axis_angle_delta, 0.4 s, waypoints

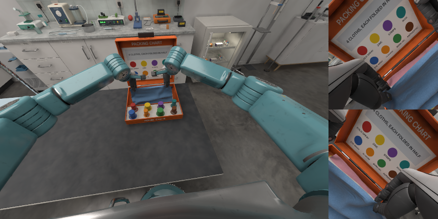R 646 -91 123, 2 0 -100, 100 0 2, 0, tips 15 32 124, 21 46 124, 3 44 124. L 642 90 114, 2 0 -100, -100 0 -2, 0, tips 14 -37 123, 21 -47 125, 3 -46 125. Base. Head -8 52. Camera 156 -10 522, 61 -9 -79, -14 -99 0

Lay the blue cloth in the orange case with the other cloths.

right position: 3.1 -0.1 -2.3; rotation: 0.10 -0.99 -0.01 2.6; thumb: 0.3 3.1 -1.3; index: -0.3 -1.9 -1.0; middle: 0.2 -0.7 -0.4
left position: 3.2 -0.1 -2.0; rotation: 0.08 -1.00 0.02 2.4; thumb: 0.5 -2.8 -1.3; index: -0.3 2.0 -1.1; middle: 0.2 1.0 -0.6
